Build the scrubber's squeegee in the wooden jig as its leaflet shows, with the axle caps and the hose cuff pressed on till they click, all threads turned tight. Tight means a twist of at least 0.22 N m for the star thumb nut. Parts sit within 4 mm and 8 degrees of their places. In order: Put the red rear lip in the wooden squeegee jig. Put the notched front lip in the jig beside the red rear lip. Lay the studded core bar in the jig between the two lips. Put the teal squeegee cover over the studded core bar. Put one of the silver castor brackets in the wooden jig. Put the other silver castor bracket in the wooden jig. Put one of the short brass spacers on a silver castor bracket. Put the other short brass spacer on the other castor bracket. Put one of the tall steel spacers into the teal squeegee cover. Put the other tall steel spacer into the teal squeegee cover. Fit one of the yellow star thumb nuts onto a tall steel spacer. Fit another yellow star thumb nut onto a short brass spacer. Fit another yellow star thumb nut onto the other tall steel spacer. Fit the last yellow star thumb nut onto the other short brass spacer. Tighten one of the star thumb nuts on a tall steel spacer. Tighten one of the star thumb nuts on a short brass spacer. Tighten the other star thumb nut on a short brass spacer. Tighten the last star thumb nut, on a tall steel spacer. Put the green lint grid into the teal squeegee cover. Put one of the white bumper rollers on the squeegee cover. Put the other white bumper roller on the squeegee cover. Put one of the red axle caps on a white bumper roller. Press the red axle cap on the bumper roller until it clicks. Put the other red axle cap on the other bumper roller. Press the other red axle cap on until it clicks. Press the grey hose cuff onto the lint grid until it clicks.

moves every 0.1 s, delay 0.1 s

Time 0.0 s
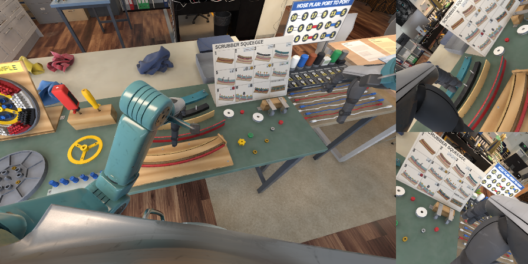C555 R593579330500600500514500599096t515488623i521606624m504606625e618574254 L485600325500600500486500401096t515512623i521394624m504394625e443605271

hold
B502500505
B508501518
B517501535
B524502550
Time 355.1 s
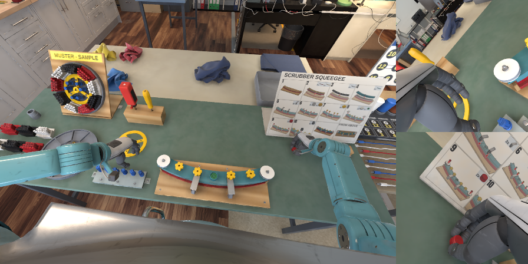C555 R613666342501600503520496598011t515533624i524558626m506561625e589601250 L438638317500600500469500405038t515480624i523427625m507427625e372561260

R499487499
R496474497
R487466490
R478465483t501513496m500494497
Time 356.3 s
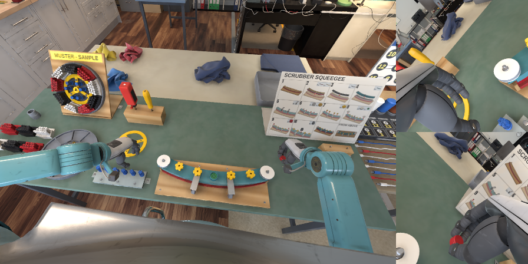C555 R579644317500600504507496600010t514534624i524558626m506561625e579609220 L438638317500600500469500405038t515480624i523427625m507427625e372561260

R467495476499496500500
R474496482500497500500
R486498489
hold
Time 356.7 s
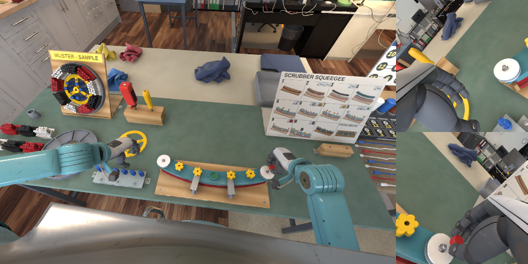C555 R568642309500600504503496600010t514534624i524558626m506561625e574610212 L438638317500600500469500405038t515480624i523427625m507427625e372561260

hold
hold
R498507500
R497513500e502499498
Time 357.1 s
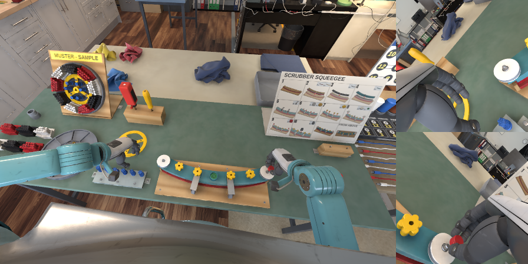C555 R568643309500600504503496600010t514534624i524558626m506561625e574610212 L438638317500600500469500405038t515480624i523427625m507427625e372561260

R498514500e504499498
R500512500
R500507500
hold
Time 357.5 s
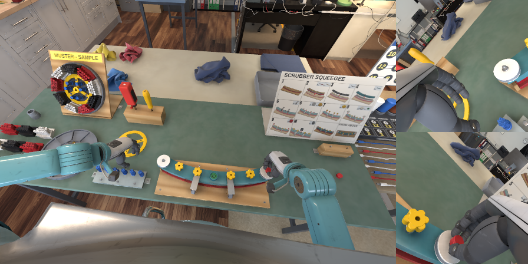C555 R567648309500600504503496600010t514534624i524558626m506561625e575609211 L438638317500600500469500405038t515480624i523427625m507427625e372561260

hold
hold
Rt501508497i499495498m500495498
Rt501500500i500499500m500499500
Rt500499500i500501500m500501500
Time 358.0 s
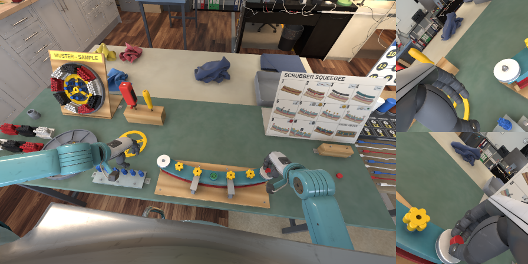C555 R567648309500600504503496600011t514533624i524558626m506561625e575609211 L438638317500600500469500405038t515480624i523427625m507427625e372561260

Rt500499500i500502500m500502500
Rt500499500i500502500m500502500
Rt500498500i500503500m500503500
Rt501495500i500508500m500505500
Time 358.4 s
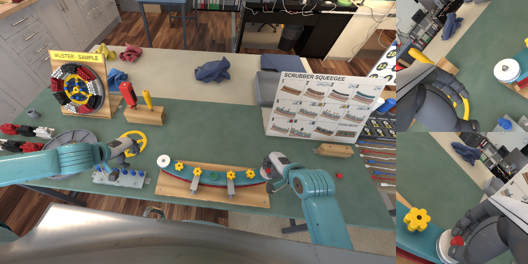C555 R567648309500600504503496600016t514531624i524560626m506563625e575609211 L438638317500600500469500405038t515480624i523427625m507427625e372561260

Rt501496500
Rm500502500
hold
R501496500
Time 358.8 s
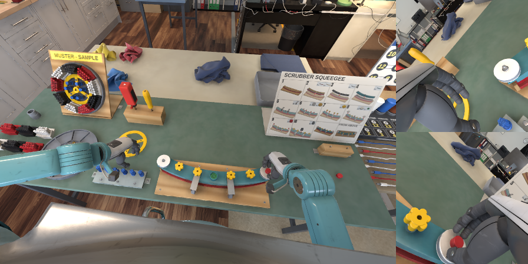C555 R567648309500600504503496600026t515527624i524567626m506568625e575609211 L438638317500600500469500405038t515480624i523427625m507427625e372561260

R502489500
R502487501t500505501i499493500m500495500
hold
Rt500505500i500493500m500495500
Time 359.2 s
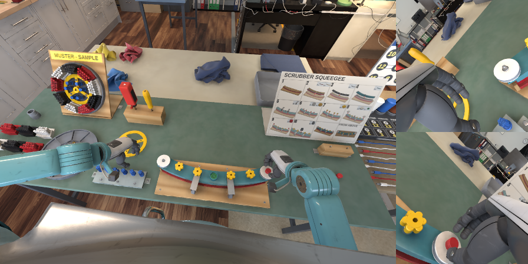C555 R567644309500600504503496600021t515529625i524564626m506565625e575609212 L438638317500600500469500405038t515480624i523427625m507427625e372561260

Rt500506500i500493500m500495500
Rt500506500i500493500m500495500
Rt500506500i500493500m500495500
Rt500506499i500494499m500495499
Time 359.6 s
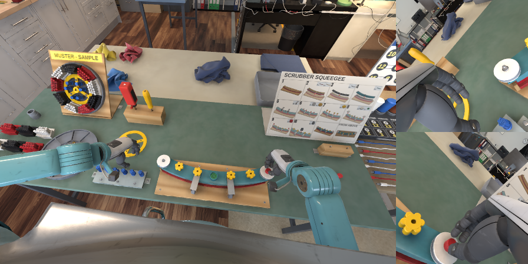C555 R567644309500600504503496600006t515536625i524556626m506559626e575609212 L438638317500600500469500405038t515480624i523427625m507427625e372561260

Rt500506500m500495500
R500502500t500505500m500495500
R500507500i500499500m500495500
R500510499t501505498i499497499m500499499
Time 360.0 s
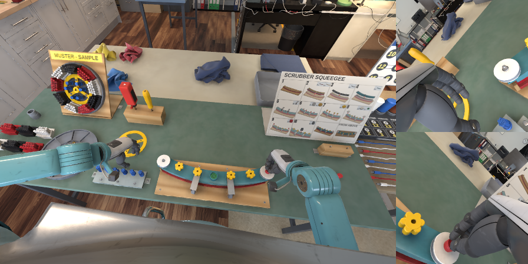C555 R568644309500600504503496600000t515542625i524551626m506553626e575609212 L438638317500600500469500405038t515480624i523427625m507427625e372561260

R500511499t501508497i499495499m500499499
R500512500
R500512500
R500509500t502507498i499498499m500501500
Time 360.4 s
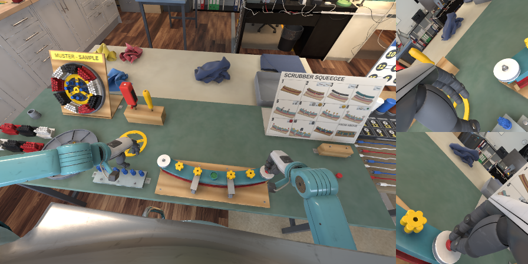C555 R568646309500600505503495600000t514541625i524550626m506551624e575609213 L438638317500600500469500405038t515480624i523427625m507427625e372561260

R501505500t501500499i501507501m500506501
R501501500t501492500i500508500m500510502
R501496500t501490500i500509500m500511502
R500491500t501488500i501513499m501511501
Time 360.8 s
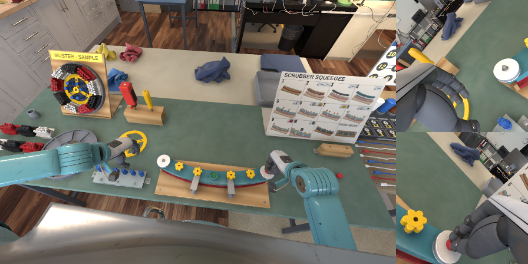C555 R567645309500600504503496600002t515538624i524553626m506557624e575609212 L438638317500600500469500405038t515480624i523427625m507427625e372561260

R500484500t500494500i500511499
R500485500t500498500i500505500m500502500
Rm500499500
hold
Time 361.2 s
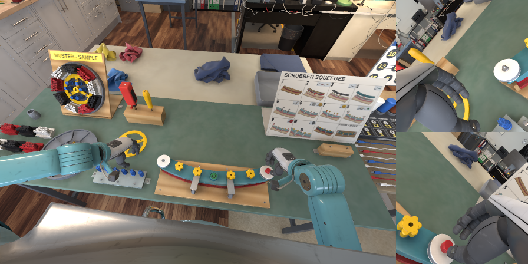C555 R567640309500600504503496600020t515530624i524564625m507565625e576609213 L438638317500600500469500405038t515480624i523427625m507427625e372561260

R500500500
hold
Rt500505500i500495500m500496500
hold
Rt500505500i500495500m500495500
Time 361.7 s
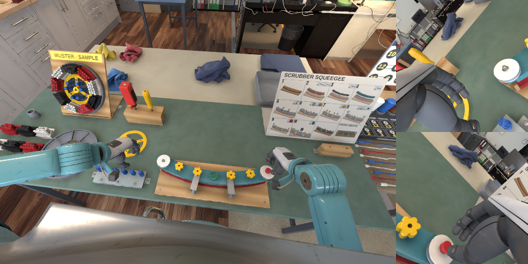C555 R567640309500600504503496600012t515533624i524560625m507561625e576609213 L438638317500600500469500405038t515480624i523427625m507427625e372561260

Rt500505500i500495500m500495500
Rt500505500i500495500m500495500
Rt500505500i500495500m500495500
Rt500505500i500495500m500495500
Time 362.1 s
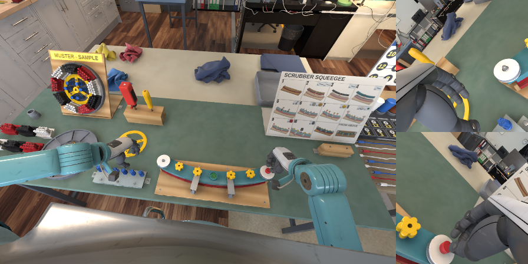C555 R567640309500600504503496600001t515539625i524554626m507555625e576609213 L438638317500600500469500405038t515480624i523427625m507427625e372561260

Rt500501500i500499500m500499500
R500502500t500506498i499496499m499497499
R500507500t501513495i498493497m499494497
R500511500t502518493i497491497m499491496
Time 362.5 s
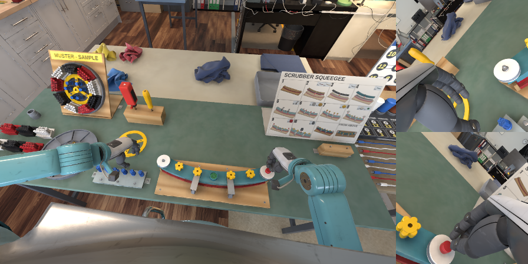C555 R567641309500600504503496600000t515543624i524551625m506551625e576609213 L438638317500600500469500405038t515480624i523427625m507427625e372561260

R500511500t501510497i499495498m500496498
R500511500t501501500i500499500m501500500
R500511500i500498499
R500511500t500502499i500499499m500499500
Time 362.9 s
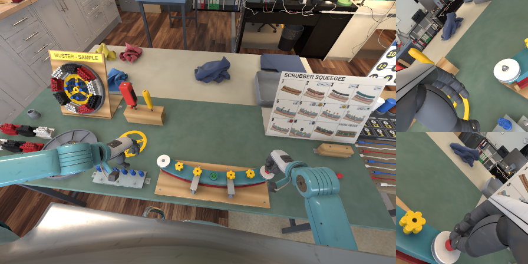C555 R567645309500600504503496600000t515543624i524551626m507551624e575609212 L438638317500600500469500405038t515480624i523427625m507427625e372561260

R500514499t500507497i499496498m499498499
R501516499t501508497m499497499
R501516499t501509497i498495499
R501513499t501507498i499497499m500499500
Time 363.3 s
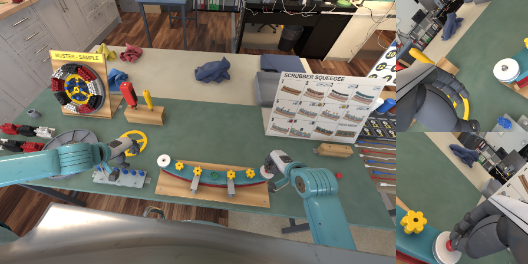C555 R568645310500600505503495600000t515543624i524551625m506550624e576609213 L438638317500600501469501405038t515480624i523427625m507427625e372561260

R501507499t501499500i500503500m500505501
R501501500t500490501i501511501m501511502
R501497500t500487501i501513501m501512502
R501491500t500486501i500509500m501512502
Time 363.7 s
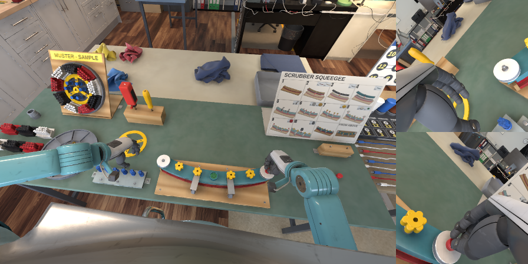C555 R567645309500600503503497600008t515536624i525560626m506559625e575609212 L438638317500600500469500405038t515480624i523427625m507427625e372561259

R500484500t500493500m500506500
R500485500t500498500m500502500
Rm500499500
R500498500
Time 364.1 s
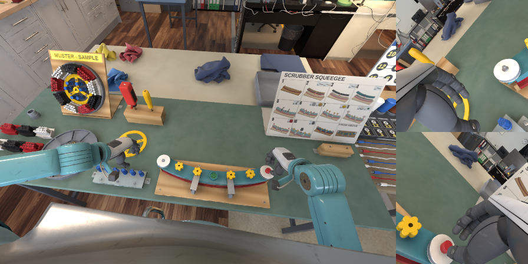C555 R567640309500600504503496600019t515530624i524563625m507564626e576609213 L438638317500600500469500405038t515480624i523427625m507427625e372561260

hold
R500500500
R500505500t500505500i500495500m500496500
R501512500t500505499i499497499m500497499
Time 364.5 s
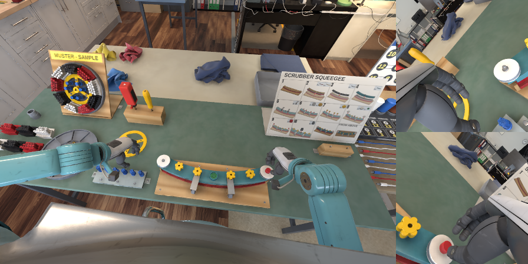C555 R567640309500600504503496600017t515531624i524563626m507562626e576609213 L438638317500600500469500405038t515480624i523427625m507427625e372561260

R501513500t500502500i500498500m500498500
R500507500t500502499i500498499m500498499
R500504500t501508498i499495499m499495499
R500507500t501500500i499500500m500499500
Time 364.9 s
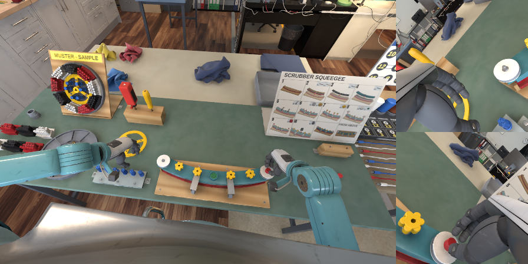C555 R568644309500600504503496600007t515536623i524558625m506558625e576609212 L438638317500600500469500405038t515480624i523427625m507427625e372561260

R500510500t500505499i499498500m500498499
R500511500t499497502i501501501m500502501
R500512499t500502500i500499500m500500501
Rt501509497i500496499m500497500
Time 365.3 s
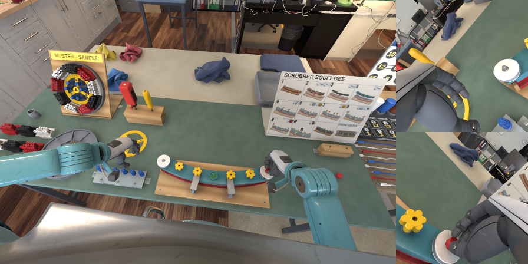C555 R568646310500600505503495600005t516537624i524558625m506556623e576609212 L438638317500600500469500405038t515480624i523427625m507427625e372561260

Rt501512496i499494498m500496500
R500511499t501509497i499496499m500498500
Rt500506498i500499499m500498500
Rt500503499i500501500m500501501
Rt500501500
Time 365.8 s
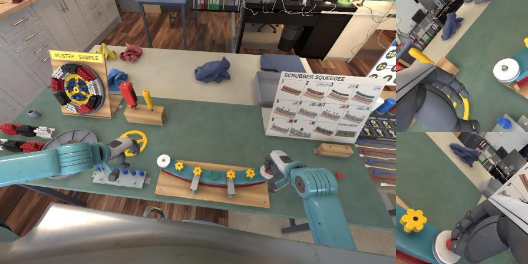C555 R568646309500600505503495600000t515539623i523555624m506553622e576609212 L438638317500600500469500405038t515480624i523427625m507427625e372561260

R501508499t501500500i500502501m500502502
R501502499t500497501i500504501m500505502
R501498499t500493502i501506501m500509503
R501494500t500491502i501506501m500509503
R500489500t500492501m500508502
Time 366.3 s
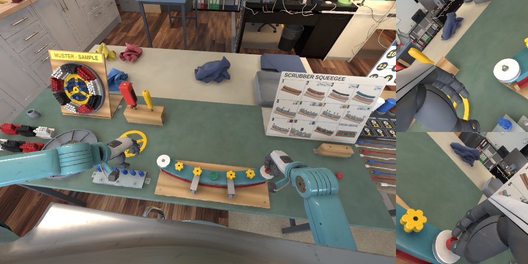C555 R568645309500600503503497600010t515535624i524560625m506559624e576609212 L438638317500600500469500405038t515480624i523427625m507427625e372561259

R500483500t500496500i500502500m500503500
R500485500t500499500
hold
hold
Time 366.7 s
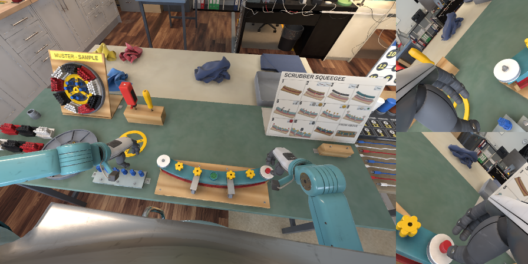C555 R568640309500600504503496600019t515530624i524563625m506564625e576609213 L438638317500600500469500405038t515480624i523427625m507427625e372561260

R500500500
hold
R507501500500502500500t500495500i500505500m500505500
R521502501500506500500
R535504501500511500500
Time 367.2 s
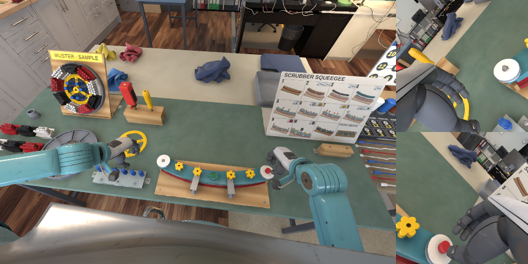C555 R570640309500600504505496600023t515528624i524566625m506566625e577609213 L438638317500600500469500405038t515480624i523427625m507427625e372561260

R545505501500514500500
R550506501500515500500
R551506501500515500500
R551506501500516500500
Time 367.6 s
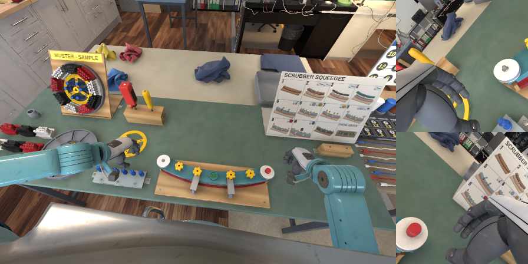C555 R589642309500600504525496597028t515525624i524568625m506569625e581608213 L438638317500600500469500405038t515480624i523427625m507427625e372561260

R551505502500516500500
R551505502500516499500
R551506501500516499500
R551506501500516499500
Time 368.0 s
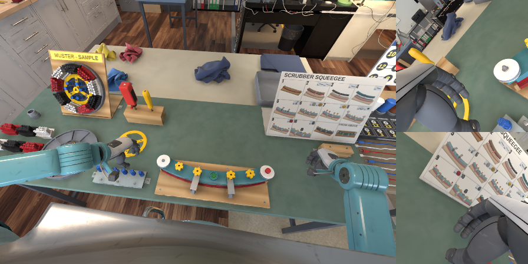C555 R611644310501600503547497588028t515525624i524568625m506569625e584608218 L438638317500600500469500405038t515480624i523427625m507427625e372561260

R551506501500516499500
R549507501500517499500
R546507501500517500500
R541508501500516500500
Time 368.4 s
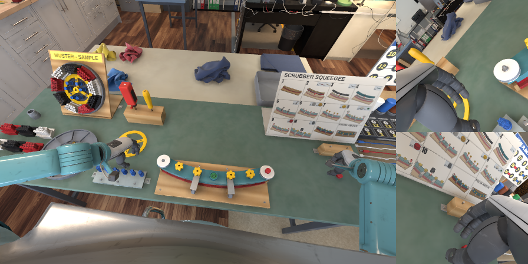C555 R632647310502600503567497574028t515525624i524568625m506569625e588607225 L438638317500600500469500405038t515480624i523427625m507427625e372561260

R537510501500513499500
R531513501500509499500
R524516501
R516514500
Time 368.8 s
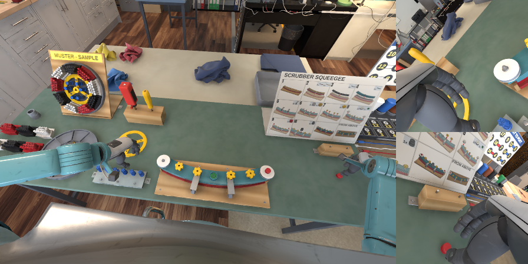C555 R647652311502600502578497562028t515525624i524568625m506569625e591605232 L438638317500600500469500405038t515480624i523427625m507427625e372561260

R507507500
hold
hold
hold
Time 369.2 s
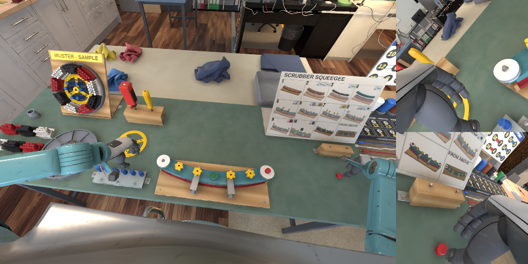C555 R650655311502600502578497562028t515525624i524568625m506569625e592604233 L438638317500600500469500405038t515480624i523427625m507427625e372561260

hold
R499512500
R499524500
R499527500
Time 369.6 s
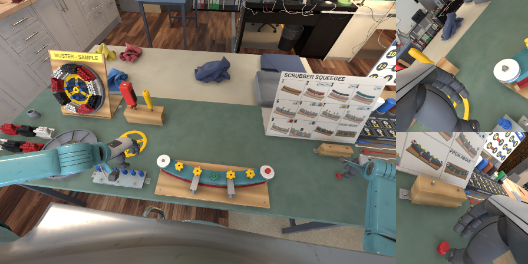C555 R650660311502600502578497562028t515525624i524568625m506569625e591605234 L438638317500600500469500405038t515480624i523427625m507427625e372561260

R500524499
R500514499
R500505500
hold
